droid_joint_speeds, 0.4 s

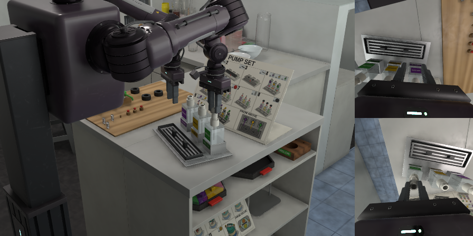R joints 101 6 -120 72 -66 19 159, 551 -37 177, 0 -1 -100, 4 100 -1, 20. L joints 104 27 -125 88 -62 13 134, 530 165 161, 0 0 -100, 28 96 0, 40. Torso joints 814. Base. Camera -432 -965 783, 59 68 -43, 75 -66 -1

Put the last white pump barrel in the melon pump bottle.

[-0.23, 0.02, 0.14, -0.13, -0.07, -0.20, -0.13, 1.00, 0.00, 0.00, 0.00, 0.00, 0.00, 0.00, 0.00, 0.64, 0.002, 0.000, 0.000, 0.000]
